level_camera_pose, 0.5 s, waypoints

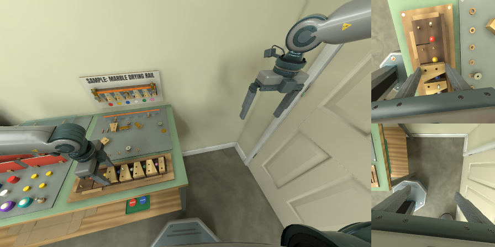R 290 321 361, 0 100 0, 100 0 7, 128. L -342 549 225, 0 100 1, -22 -1 97, 69. Base. Camera 598, 0 72 70, 100 0 0
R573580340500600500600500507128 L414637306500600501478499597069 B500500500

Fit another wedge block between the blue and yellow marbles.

L414637306500600501478499597082
